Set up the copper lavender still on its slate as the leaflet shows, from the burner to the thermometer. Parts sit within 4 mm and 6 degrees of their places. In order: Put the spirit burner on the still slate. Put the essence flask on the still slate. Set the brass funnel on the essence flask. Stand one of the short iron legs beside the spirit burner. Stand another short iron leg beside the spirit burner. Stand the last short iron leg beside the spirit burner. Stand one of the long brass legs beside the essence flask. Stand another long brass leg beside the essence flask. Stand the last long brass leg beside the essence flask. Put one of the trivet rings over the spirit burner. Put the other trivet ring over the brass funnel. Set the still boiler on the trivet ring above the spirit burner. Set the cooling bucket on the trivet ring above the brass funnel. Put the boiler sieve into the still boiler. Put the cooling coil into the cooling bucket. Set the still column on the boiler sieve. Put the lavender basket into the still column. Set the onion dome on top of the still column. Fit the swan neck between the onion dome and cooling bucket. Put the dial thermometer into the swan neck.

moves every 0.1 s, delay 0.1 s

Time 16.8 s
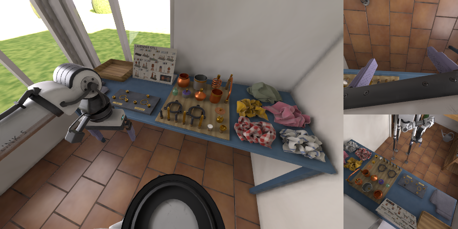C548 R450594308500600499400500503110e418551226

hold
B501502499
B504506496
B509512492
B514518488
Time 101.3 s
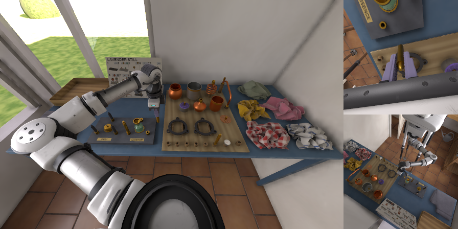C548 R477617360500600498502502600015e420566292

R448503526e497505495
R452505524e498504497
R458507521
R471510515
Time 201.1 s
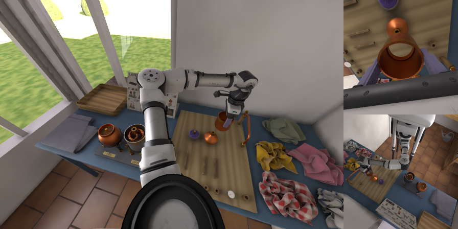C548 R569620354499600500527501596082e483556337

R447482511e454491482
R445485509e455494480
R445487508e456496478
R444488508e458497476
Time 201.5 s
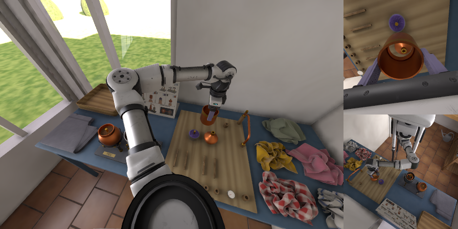C548 R547613358499600500527501596082e464552330

R444490506e459498474
R444491504e460499471
R444491502e463500470
R443491502e464501468
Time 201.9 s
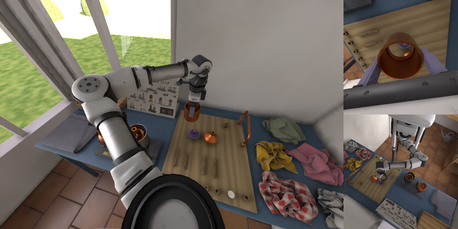C548 R524609360499600499527501596082e447552319

R443491500e467501467
R444491498e469501465
R444491497e472502465
R444490496e474502464
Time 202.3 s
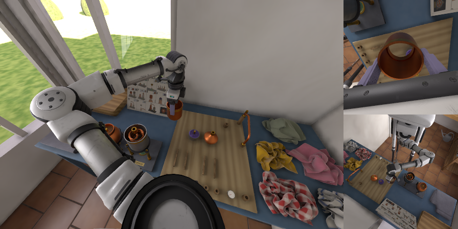C548 R500606360499600499527501596082e433552305

R444490494e476502463
R444491492e478503463
R444491491e481503463
R444491489e483504463
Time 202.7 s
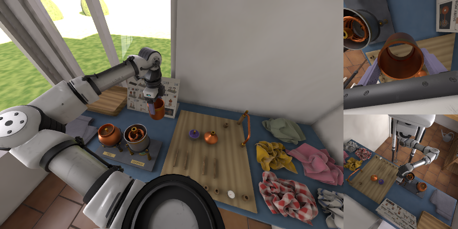C548 R477602357500600499527501596082e422554290

R445490488e486502464
R445490487e488503466
R445491485e490504467
R446493483e491504466
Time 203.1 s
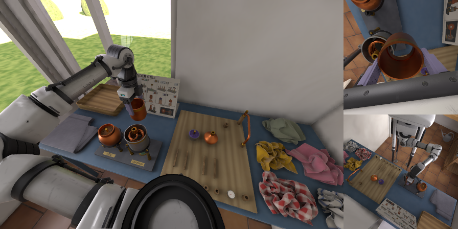C548 R455598352500600499527501596082e416555275

R446494482e493503467
R447495481e496496466
R447498480e499490466
R448501478e499495468
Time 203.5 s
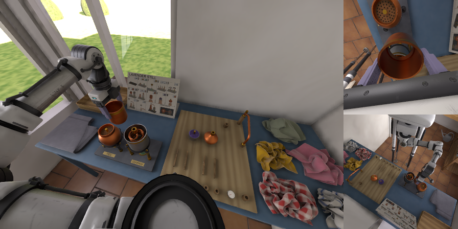C548 R433596345500600499527501596082e413556261

R449507477e498504471
R451514478e497512475
R460522481e497515481
R472528486e497517486
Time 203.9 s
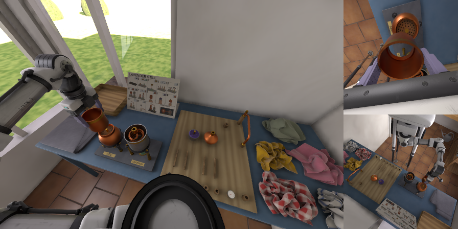C548 R412600336500600499527501596082e412557249

R485526492e498513491
R494520497e499508495
R500511499e499505500
Re500501500
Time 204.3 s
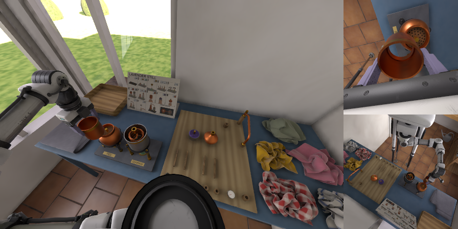C548 R406610333500600499527501596082e411562244

hold
R500499500
hold
hold
R502500508
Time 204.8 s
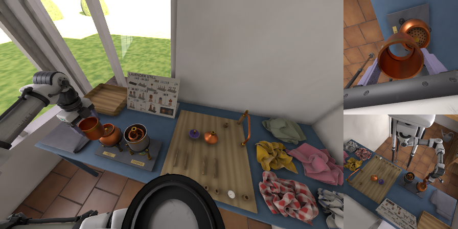C548 R407610333500600499527501596082e411563244

R505501517
R508505527
R508509529
R506513522
